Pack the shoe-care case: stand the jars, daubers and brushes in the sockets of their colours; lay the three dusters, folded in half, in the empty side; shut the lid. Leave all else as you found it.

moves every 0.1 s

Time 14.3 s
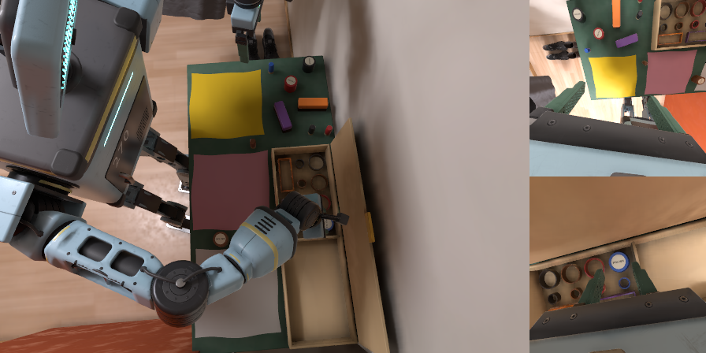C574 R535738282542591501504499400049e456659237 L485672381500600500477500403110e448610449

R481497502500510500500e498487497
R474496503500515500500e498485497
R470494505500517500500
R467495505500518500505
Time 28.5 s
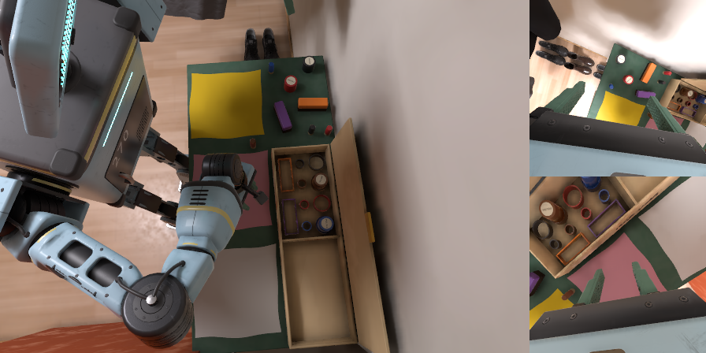C574 R483727296524597491464500407050e451644232 L508686428527596495526487404110e428633471

L509527520498494498500e498526508
L509529516499495498500e500526507
L509530513499497498500e502525505
L509531508499498498500e503525504
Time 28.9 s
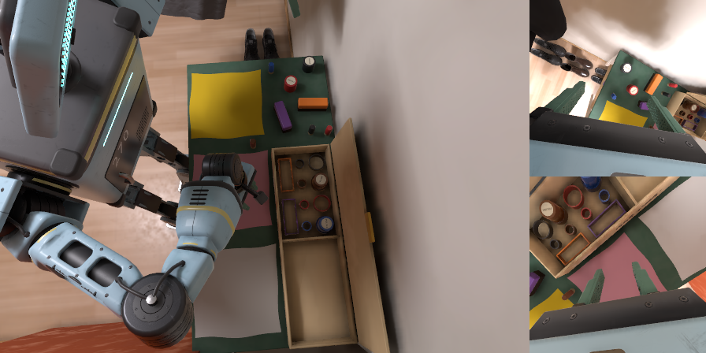C574 R483727296524597491464500407050e451644232 L513699436531595494532484407110e427644474

L509531504e506523502
L510530501501500498500e508524501
L510530498501501498500e509523500
L511527495501502498500
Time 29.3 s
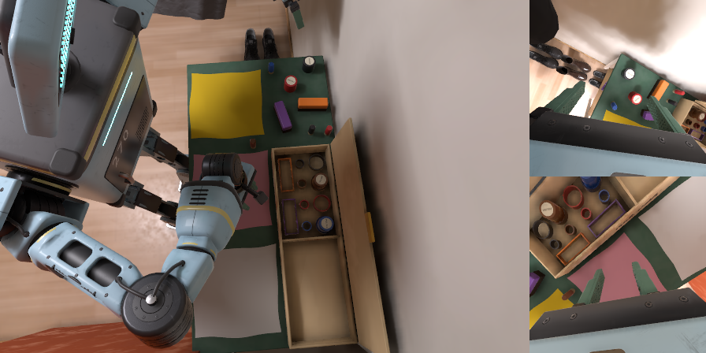C574 R483726296524597491464500407050e451643232 L517712437533594495532483407110e430654475

L510529492501503499500
L511524491502503499500
L511523490503504499500
L510521489503505498500e515512495
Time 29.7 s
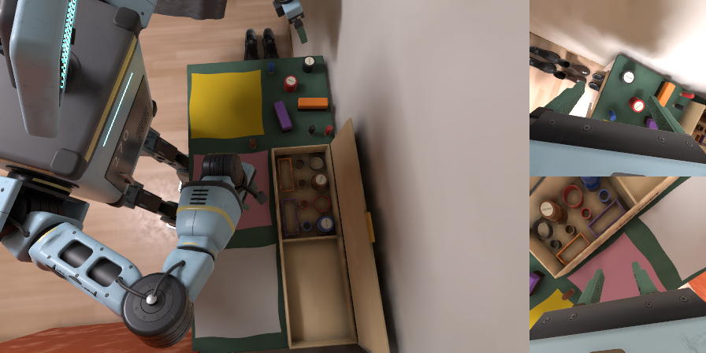C574 R483727296524597491464500407050e451644232 L522725432534594496526486405110e438663472

L510518489503505497500e514509494
L511516488504505497500e515507494
L510516488504505498500e516505493
L510512490504505498500e513504494
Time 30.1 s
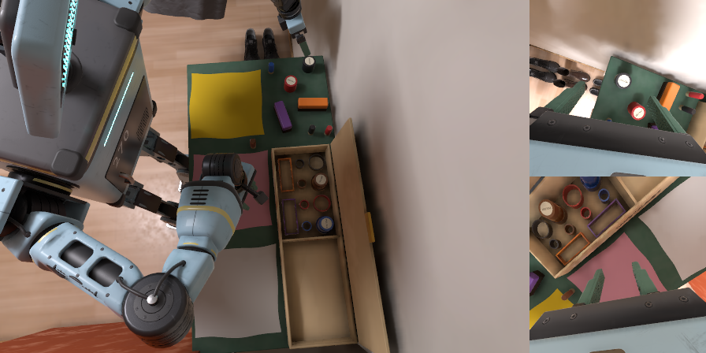C574 R483727296524597491464500407050e451644232 L526731428537593498520490403110e443665470

L508510490504505498500e512503494
L507510491504505498500e512501494
L508507493504504498500
L506506494503504498500
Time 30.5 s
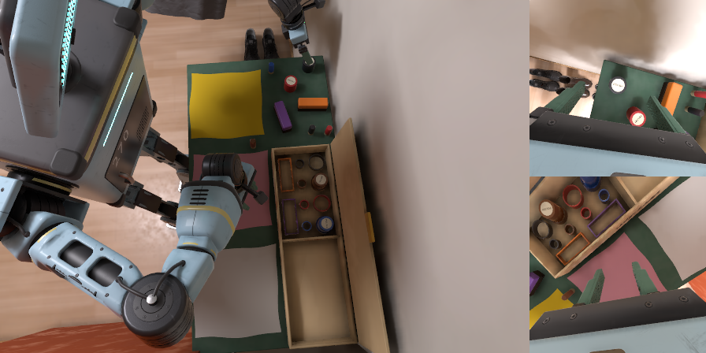C574 R483727296524597491464500407050e451644232 L530735424540592501513496401110e448666468

L505504495503503498500
L504503496503503499500e507499496
L504503496502503499500e506497497
hold
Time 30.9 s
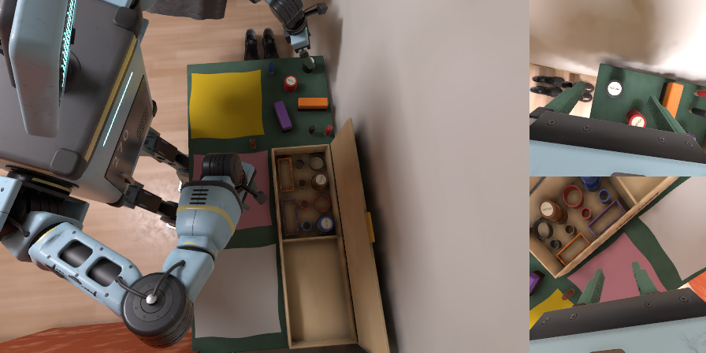C574 R483727296524597491464500407050e451644232 L532736422542591503508499400110e451666466

L502502499501501500500
hold
hold
hold
L500502500500500500494
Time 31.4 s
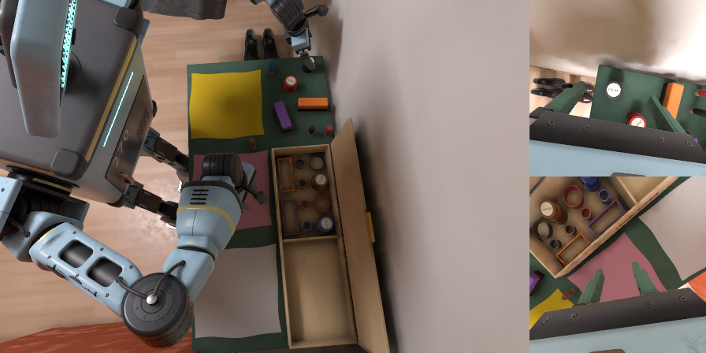C574 R483727296524597491464500407050e451644232 L532737422542591503507500400110e451666466

L500506501500500500478
L500510501
L501514502500500500482
L501516502
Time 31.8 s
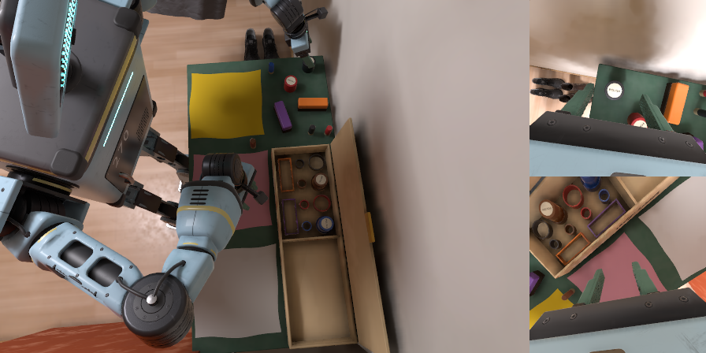C574 R483727296524597491464500407050e451644232 L533741422542591503507500400074e452667465

L501517502499499499491
L501518502
L500519501500500500500
L500519500
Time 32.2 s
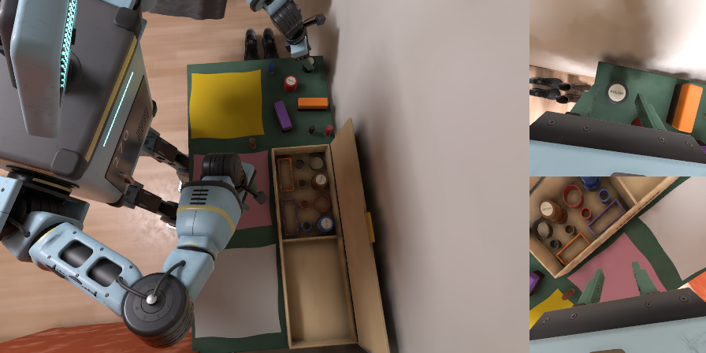C574 R483727296524597491464500407050e451644232 L533749423542590503508500400065e453669464

L500518500500500500497
L500514500
L500509500
hold
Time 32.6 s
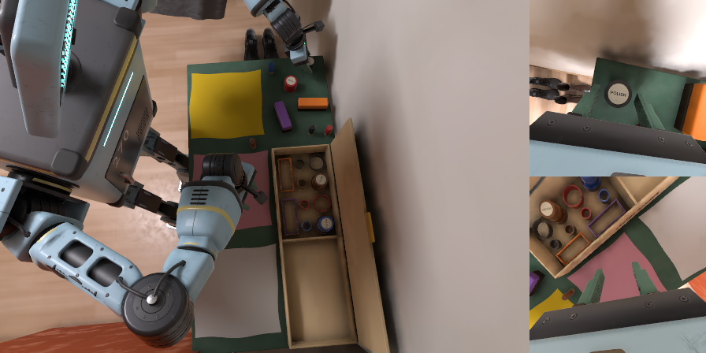C574 R483727296524597491464500407050e451644232 L533755423542590503508500400062e455672463

hold
hold
L500500500500500500468
hold
hold
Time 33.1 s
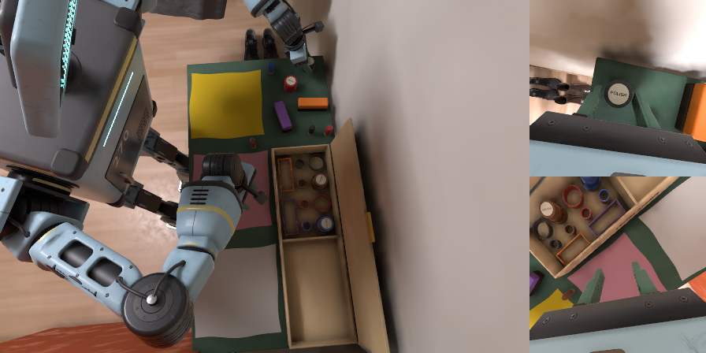C574 R483727296524597491464500407050e451644232 L533755423542590503508500400046e455672463

hold
hold
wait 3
L499496500
L499491499
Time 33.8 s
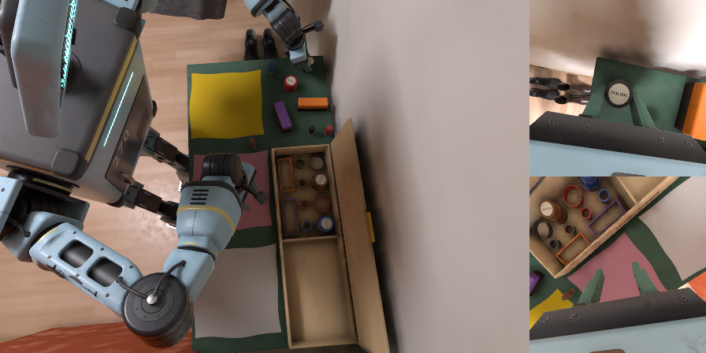C574 R483727296524597491464500407050e451644232 L533754423542590503508500400043e454671463

L499483498
L498476497
L497471495
L497469492
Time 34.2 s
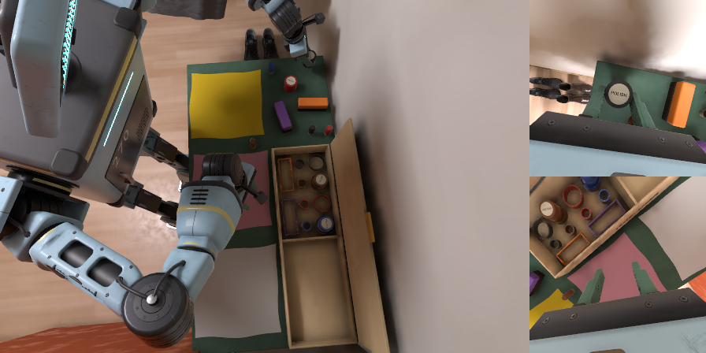C574 R483727296524597491464500407050e451644232 L532743421543590503507500400043e452669465

L497473483e503492499
L498478474e511494494
L499485463
L499491455
